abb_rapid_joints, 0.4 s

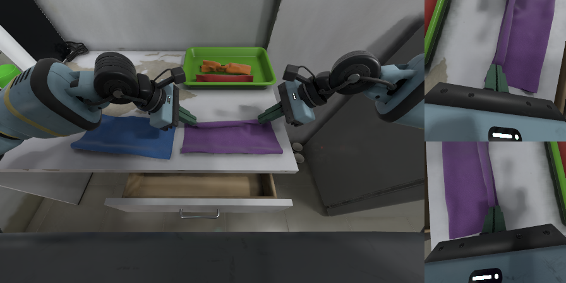R joints 124 55 -91 111 -77 53 -46, 534 -152 155, 14 58 -80, 98 4 21, 2. L joints 109 41 -72 114 -101 64 -21, 528 60 156, 21 -56 -80, -98 -6 -21, 2. Torso joints 240. Base. Head 0 57. Camera 234 0 497, 54 0 -84, 0 -100 0
T_ROB_R: MoveAbsJ [124.1,55.4,-91.1,110.8,-77.3,53.4,-46.3], vmax, fine, tool0;
T_ROB_R: g_MoveTo 1.7;
T_ROB_L: MoveAbsJ [108.5,41.3,-72.0,114.0,-100.6,63.9,-21.0], vmax, fine, tool0;
T_ROB_L: g_MoveTo 1.7;
Set_torso [240.0];
Set_base [0.0,0.0,0.0];
Set_head [-0.1,57.4];

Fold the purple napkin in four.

T_ROB_R: MoveAbsJ [123.5,55.3,-91.1,110.6,-76.1,54.2,-46.3], vmax, fine, tool0;
T_ROB_R: g_MoveTo 3.8;
T_ROB_L: MoveAbsJ [107.9,41.3,-72.1,113.9,-99.5,64.2,-20.8], vmax, fine, tool0;
T_ROB_L: g_MoveTo 4.0;
Set_base [0.0,0.1,0.0];
Set_head [-0.2,57.2];
